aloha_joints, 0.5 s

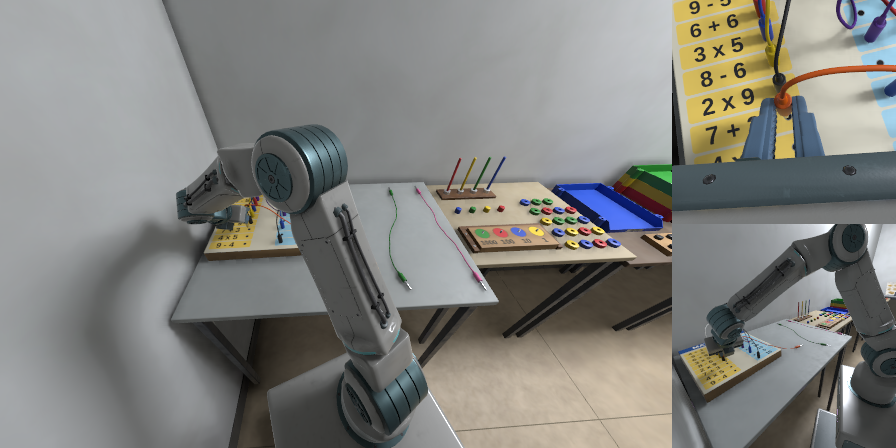R joints -12 27 24 101 -66 52 103, 624 181 105, 59 -32 -75, -48 -88 0, 13. Torso joints 370. Base. Head -23 43. Camera 0 118 587, 67 -29 -68, -39 -92 0
[-0.201, 0.473, 0.425, 1.763, -1.152, 0.903, 1.799, 0.11, 0.370, 0.000, 0.000, 0.000, -0.406, 0.749]

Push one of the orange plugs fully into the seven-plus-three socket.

[-0.221, 0.495, 0.405, 1.786, -1.197, 0.891, 1.854, 0.00, 0.370, 0.000, 0.000, 0.000, -0.406, 0.749]
